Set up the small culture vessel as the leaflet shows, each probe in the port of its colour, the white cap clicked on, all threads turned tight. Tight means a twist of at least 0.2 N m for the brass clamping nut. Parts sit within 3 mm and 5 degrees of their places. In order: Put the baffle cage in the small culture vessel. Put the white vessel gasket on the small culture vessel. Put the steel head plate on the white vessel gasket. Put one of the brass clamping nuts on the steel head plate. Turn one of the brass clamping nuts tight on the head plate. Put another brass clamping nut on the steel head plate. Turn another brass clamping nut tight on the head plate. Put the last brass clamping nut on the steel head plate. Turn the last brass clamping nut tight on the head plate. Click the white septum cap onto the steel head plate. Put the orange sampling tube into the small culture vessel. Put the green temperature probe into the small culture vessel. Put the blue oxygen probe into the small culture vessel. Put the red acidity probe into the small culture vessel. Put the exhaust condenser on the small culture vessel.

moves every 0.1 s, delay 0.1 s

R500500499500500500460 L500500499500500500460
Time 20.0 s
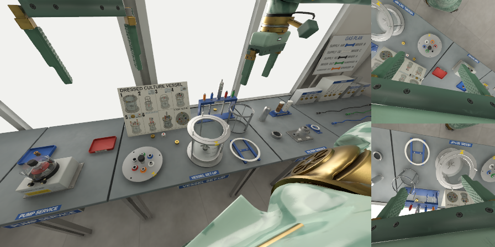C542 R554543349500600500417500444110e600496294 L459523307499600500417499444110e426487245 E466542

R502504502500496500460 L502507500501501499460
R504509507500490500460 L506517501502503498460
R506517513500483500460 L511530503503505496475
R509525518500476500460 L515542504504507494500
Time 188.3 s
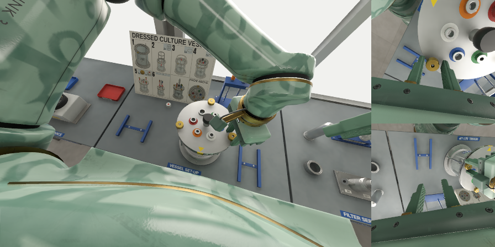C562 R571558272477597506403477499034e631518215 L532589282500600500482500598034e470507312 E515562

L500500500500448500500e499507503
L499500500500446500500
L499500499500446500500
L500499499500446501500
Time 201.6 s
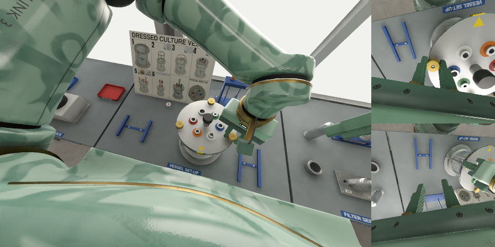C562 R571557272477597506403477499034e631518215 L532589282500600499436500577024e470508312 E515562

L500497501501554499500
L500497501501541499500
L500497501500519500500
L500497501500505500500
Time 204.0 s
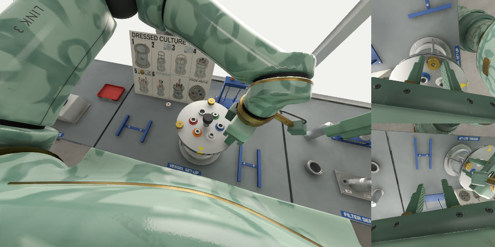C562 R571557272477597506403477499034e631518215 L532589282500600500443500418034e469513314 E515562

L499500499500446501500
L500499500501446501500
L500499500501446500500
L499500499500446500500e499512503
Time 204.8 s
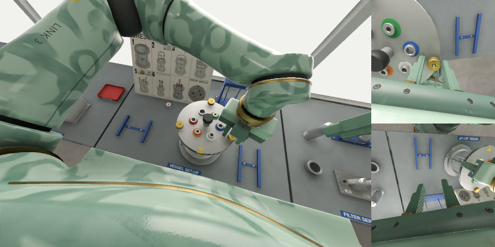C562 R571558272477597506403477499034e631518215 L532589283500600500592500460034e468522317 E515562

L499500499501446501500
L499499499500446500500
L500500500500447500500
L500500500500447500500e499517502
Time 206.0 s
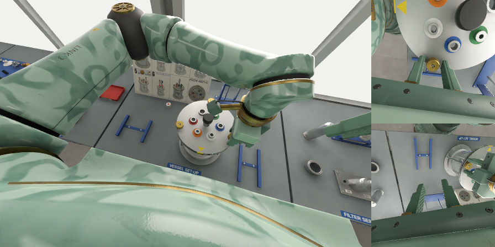C562 R571557272477597506403477499034e631518215 L532589282500600500534500594030e468533318 E515562

hold
hold
L500499500500512500500
L500499500500534500500
L500499500500549499500
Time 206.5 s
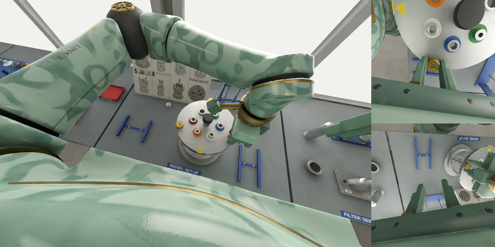C562 R571557272477597506403477499034e631518215 L532589282500600500541500591024e468533318 E515562

L499499500500554499500
L499499500500554500500
L499499500500554500500
L499499500500554500500
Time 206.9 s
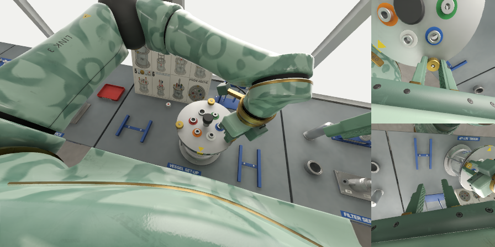C562 R571558272477597506403477499034e631518215 L532589282500600500597500525024e468525317 E515562

L499499500500554500500
L499499500500554500500
L498499500500554500500
L498499500500554499500
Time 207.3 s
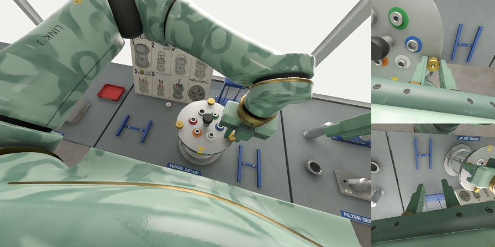C562 R571558272477597506403477499034e631518215 L532589282500600500589500454024e469521316 E515562

L498499500500554499500
L498498500500554500500
L498498500500553500500
L498498500500554500500
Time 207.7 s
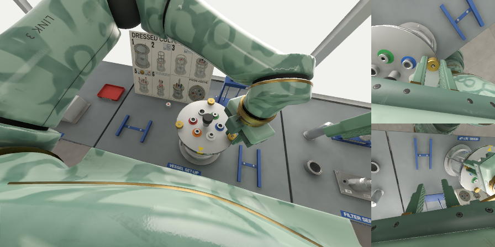C562 R571558272477597506403477499034e631518215 L532589282500600500525500403024e469517315 E515562

L498498500500554500500
L498498501500554500500
L498498501500554500500
L498498501500554500500
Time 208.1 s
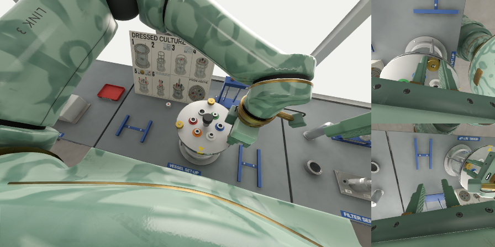C562 R571558272477597506403477499034e631518215 L532589282500600500445500416024e469513314 E515562

L498498501500554500500
L498498501500553500500
L499498501500553500500
L499498501500554499500
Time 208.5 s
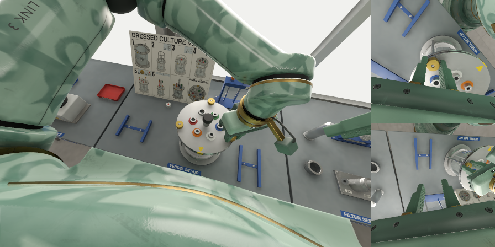C562 R571558272477597506403477499034e631518215 L532589282500600500400500494024e470510313 E515562

L499498501500554499500
L499498502501554499500
L499498501501554499500
L500498501500554500500
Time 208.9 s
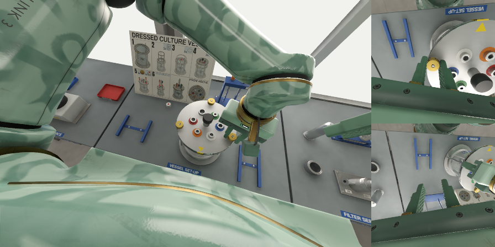C562 R571558272477597506403477499034e631518216 L532589282500600500429500570024e470508312 E515562

L500498501500554500500
L500498501500541499500
L500498501500519499500
hold
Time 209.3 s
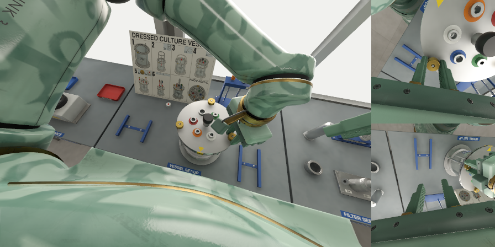C562 R571557272477597506403477499034e631518215 L532589282500600500488500599024e471507311 E515562

hold
L500498501500500500510
hold
L500498500
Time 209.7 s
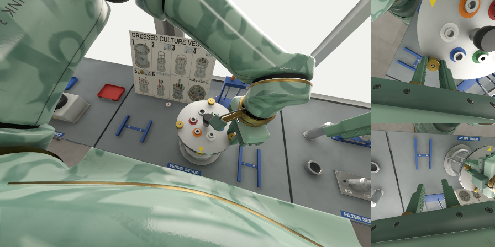C562 R571557272477597506403477499034e631518215 L532589282499600500490500600031e471507311 E515562

hold
L500500499500496500500
L499500499500477500500
L499500500501456500500
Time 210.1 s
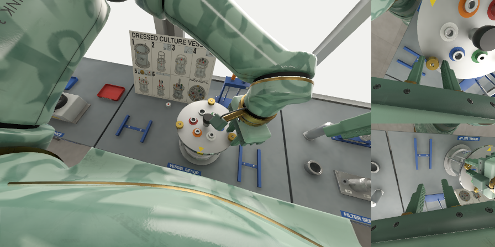C562 R571558272477597506403477499034e631518215 L532589282500600500487500599034e471507311 E515562

L500499500501448500500
L500499499500446500500
L499500500500446500500
L499500500500446500500e498508504
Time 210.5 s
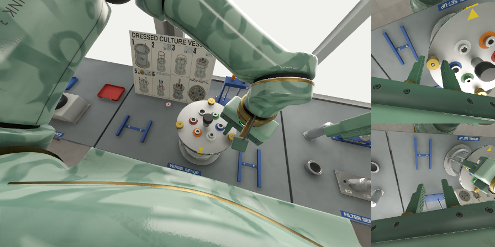C562 R571558272477597506403477499034e631518215 L532589282500600500424500565034e470508312 E515562

L500500500500446500500
L500500500500446500500
L500499499500446500500
L500499499500446500500
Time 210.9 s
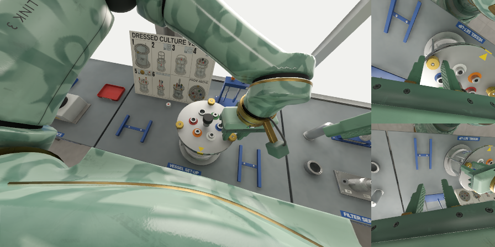C562 R571558272477597506403477499034e631518215 L532589282500600500403500477034e470511313 E515562

L499500500500446500500
L499500500500446501500
L500500499500446501500
L500500499501447500500
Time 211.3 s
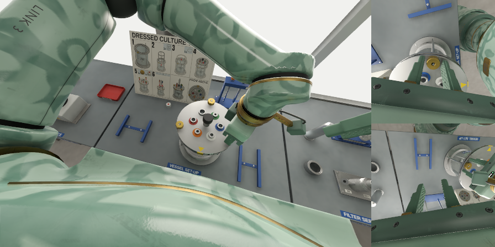C562 R571558272477597506403477499034e631518215 L532589282500600500443500418034e469513314 E515562

L499500500501447500500
L500499500500446500500e497510504
L500499500500446500500
L500500500500446500500
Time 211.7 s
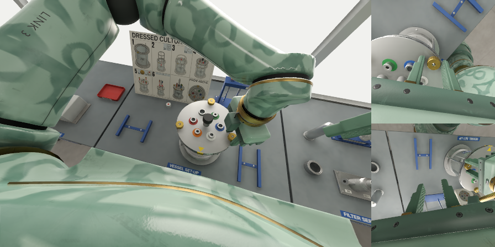C562 R571558272477597506403477499034e631518215 L532589282500600500522500403034e469516315 E515562

L500500499500446500500
L499500499500446501500
L499500500501446501500
L500500500501446501500e500512502
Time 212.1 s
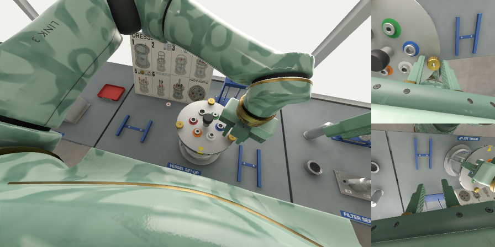C562 R571558272477597506403477499034e631518215 L532589282500600500587500451034e468520316 E515562

L500500499500447500500
L500500499500447500500
L499500500500446500500
L500500500501446500500
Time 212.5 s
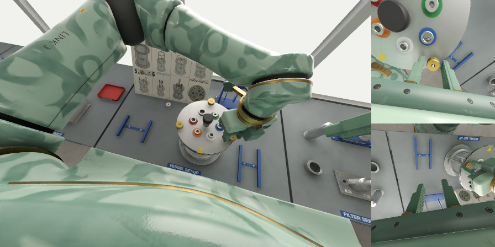C562 R571558272477597506403477499034e631518215 L532589282500600500595500531034e468526317 E515562

L500500500501446501500
L500500499500450501500
L500500499500469500500
L499500500
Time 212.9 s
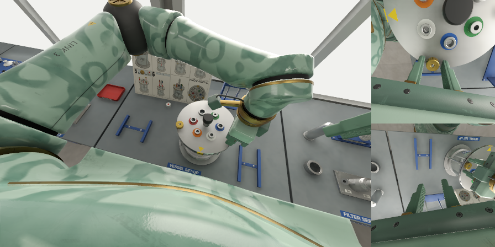C562 R571558272477597506403477499034e631518215 L532589282500600500543500590034e468531318 E515562

hold
L500499499500500500466
hold
hold
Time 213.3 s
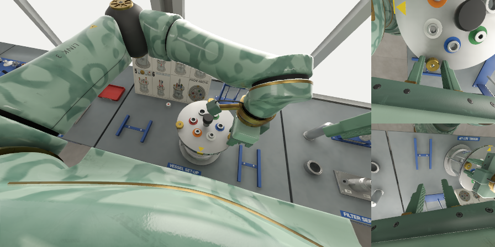C562 R571558272477597506403477499034e631518215 L532589282500600500534500594024e468532318 E515562

hold
L500500500500504500500
L500499500500524500500
L500499500500544500500
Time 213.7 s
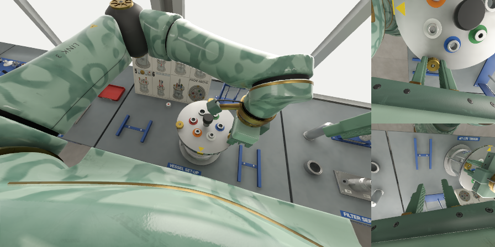C562 R571558272477597506403477499034e631518215 L532589282500600500541500591024e468532318 E515562

L500499500500552500500
L500499500499554500500
L499499499499554500500
L499499499500554499500
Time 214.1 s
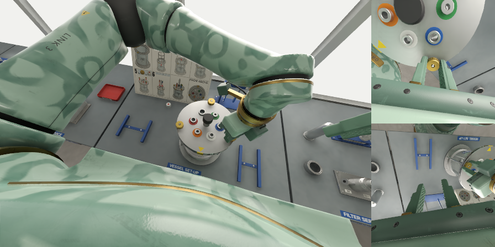C562 R571558272477597506403477499034e631518215 L532589282500600500594500534024e468526317 E515562

L499499499500554499500
L499499499500554500500
L499499499500554500500
L498499499500554500500
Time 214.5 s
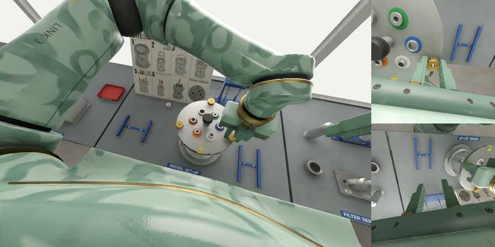C562 R571558272477597506403477499034e631518215 L532589282500600500583500444024e469519316 E515562

L498499499500553500500
L498499500500553500500
L498498500499554500500
L498498500499554500500
